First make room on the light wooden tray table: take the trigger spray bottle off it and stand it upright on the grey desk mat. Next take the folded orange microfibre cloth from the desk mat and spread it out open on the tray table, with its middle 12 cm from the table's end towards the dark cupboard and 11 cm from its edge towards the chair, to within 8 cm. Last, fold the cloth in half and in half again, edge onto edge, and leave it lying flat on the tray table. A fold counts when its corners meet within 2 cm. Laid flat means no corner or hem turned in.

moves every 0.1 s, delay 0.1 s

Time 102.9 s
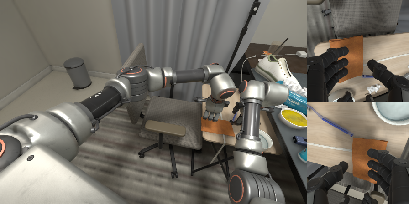C544 R606636366497595532491531406036t500472645i523526647m500526647r477526647e571609277 L576636373515595528530469590036t500528645i523474647m500474647r477474647e485571348 E528545

hold
R498502488502499500500 L499495500500507501500t500503500i500497500m500497500r500497500
R495503473504499499500e494528475 L498491501500514502500
R491504458506498497500e496541459 L497488501500518503500
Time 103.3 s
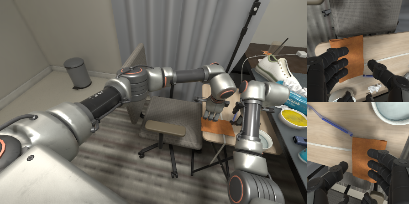C544 R606636364497594533491532406036t500472645i523526647m500526647r477526647e570611275 L576635372515595527534469589036t500528645i523474647m500474647r477474647e484571348 E528545

R490506447508497496500e497546446 L497487501500519503500
R488507440509497496500e495544438 L498488501500520503500
R487508438508496497500e491538435 L498490501500520502500
R485512438506495497500e481530438 L499492500500519502500
